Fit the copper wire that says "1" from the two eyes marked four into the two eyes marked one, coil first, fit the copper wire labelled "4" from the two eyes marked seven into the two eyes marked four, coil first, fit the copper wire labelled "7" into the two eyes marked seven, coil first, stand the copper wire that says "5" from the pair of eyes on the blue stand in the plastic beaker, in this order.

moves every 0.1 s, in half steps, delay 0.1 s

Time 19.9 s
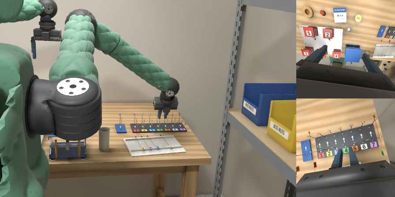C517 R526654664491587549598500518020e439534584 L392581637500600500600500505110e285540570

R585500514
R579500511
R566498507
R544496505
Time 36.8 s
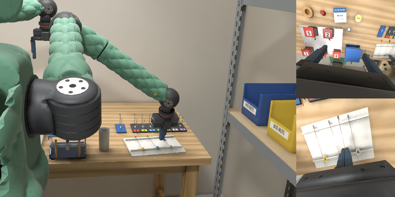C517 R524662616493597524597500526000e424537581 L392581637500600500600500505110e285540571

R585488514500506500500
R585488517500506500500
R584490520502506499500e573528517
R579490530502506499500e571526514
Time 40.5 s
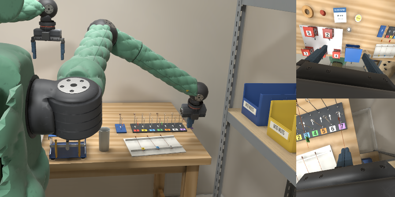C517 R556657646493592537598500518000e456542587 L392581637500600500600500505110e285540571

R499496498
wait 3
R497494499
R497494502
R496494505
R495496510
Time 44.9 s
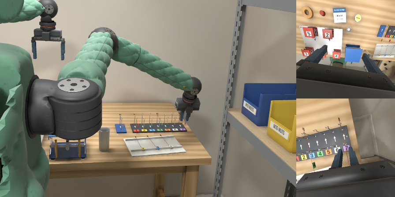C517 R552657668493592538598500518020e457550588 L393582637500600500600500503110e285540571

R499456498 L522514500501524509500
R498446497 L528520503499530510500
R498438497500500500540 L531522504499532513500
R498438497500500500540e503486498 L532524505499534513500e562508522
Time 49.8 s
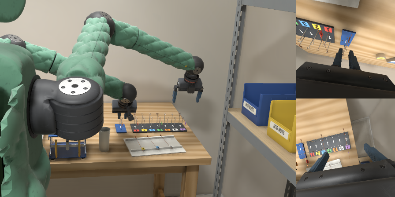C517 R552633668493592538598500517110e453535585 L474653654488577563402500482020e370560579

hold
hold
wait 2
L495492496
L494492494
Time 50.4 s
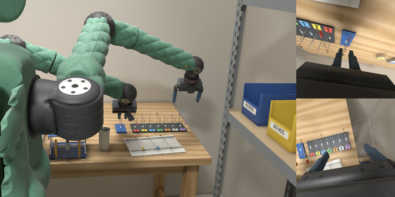C517 R552633668493592538598500517110e453535585 L474653654488577563402500482020e370561579

hold
hold
hold
L499500498
L499504498
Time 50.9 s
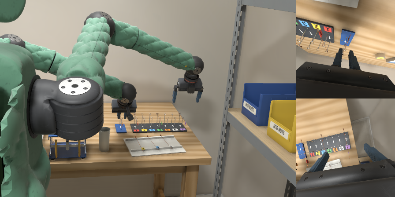C517 R552633668493592538598500517110e453535585 L474653654488577563402500482020e370560579

L497512499
L497518499
L496520498e517528496
L498516497
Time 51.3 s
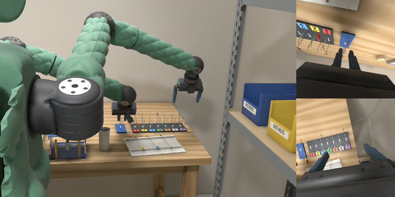C517 R552633668493592538598500517110e453535585 L474656654488577563402500482020e370562580

L499508498
L499504498
hold
hold
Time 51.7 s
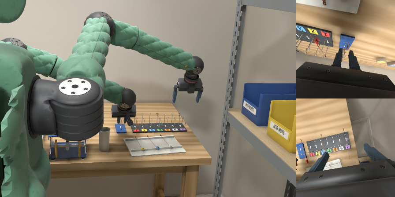C517 R552633668493592538598500517110e453535585 L474659654488577563402500482020e371563579

L498496497500500500480
hold
hold
hold
hold
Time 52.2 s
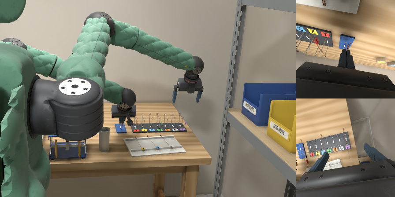C517 R552633668493592538598500517110e453535585 L474659654488577563402500482000e371564579

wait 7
L501492497497502499500
L502488496493502497500
L501490494494502499500
L500496488
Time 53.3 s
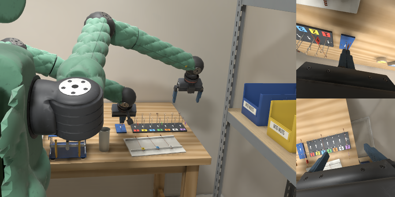C517 R552633668493592538598500517110e453535585 L474658654489578561402500483000e370563579

L501496483500500500500
L502496477
L503496472
L503496465
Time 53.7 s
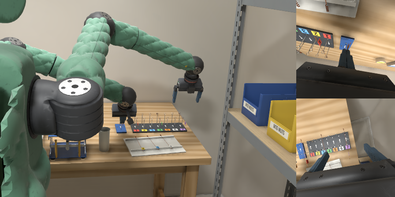C517 R552633668493592538598500517110e453535585 L475658651490579561401500483000e370563580

L506496461
L506498461
L504498459e515508497
L504496459e512506497
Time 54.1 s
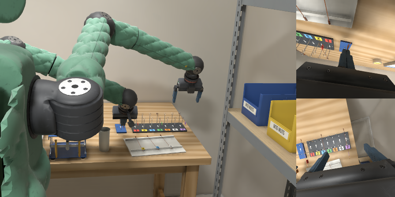C517 R552633668493592538598500517110e453535585 L476658643490579561401500483000e370562580

L506496461e512508497
L506498461
L504494466
L504494469
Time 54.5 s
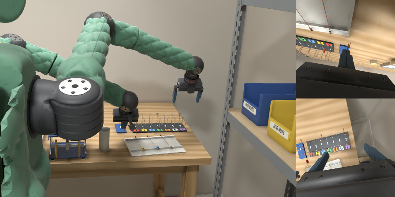C517 R552633668493592538598500517110e453535585 L478658635490579561401500483000e371559579

L500486478496500500500
L496476483492500498500
L491466482483500496500
L486458478475500495500
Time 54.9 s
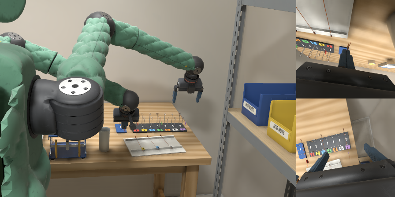C517 R552633668493592538598500517110e453535585 L478656631490581558401500483000e370558579

L482454476468500495500
L480452470464500492500e463512509
L482454469462500493500e464512507
L480452470462500493500
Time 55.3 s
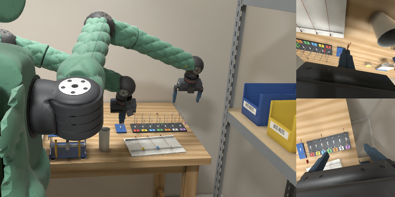C517 R552633668493592538598500517110e453535585 L475647626493592539401500483000e360556581

L481452467461500492500
L479454468461500492500
L479452468462500493500
L480450470462500493500
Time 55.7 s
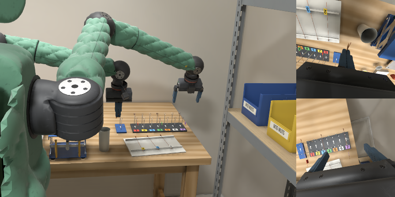C517 R552633668493592538598500517110e453535585 L471637619499599513401501483000e351558583

L481450467460498493500e488526503
L481452467460498493500e488532503
L482454469462500493500e492534503
L480460470462500493500
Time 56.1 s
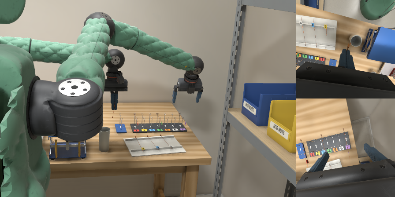C517 R552633668493592538598500518110e453535585 L468627613504599484402501482000e345561584

L479472468462500493500
L482478469462500493500
L479488468461500492500
L480494470462500493500e496556498
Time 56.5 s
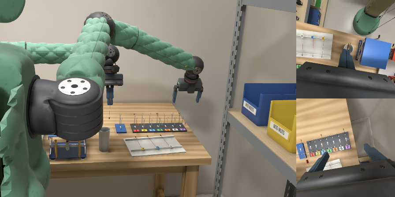C517 R552633668493592538598500517110e453535585 L464621607508590458402501482000e340569584

L482496471465500494500
L488496474472500494500
L490498480481500496500
L492496488489500498500
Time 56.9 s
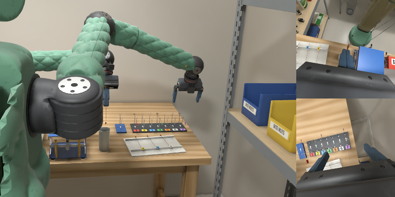C517 R552633668493592538598500517110e453535585 L460620601512577437402501482000e337578584

L496496493494500499500
L497496495
hold
hold
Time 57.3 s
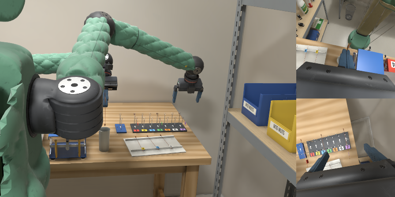C517 R552633668493592538598500517110e453535585 L460620600513573433402501482000e337581584

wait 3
L499498498
hold
L498498497
hold
hold
L499502498498500501500
L497510499
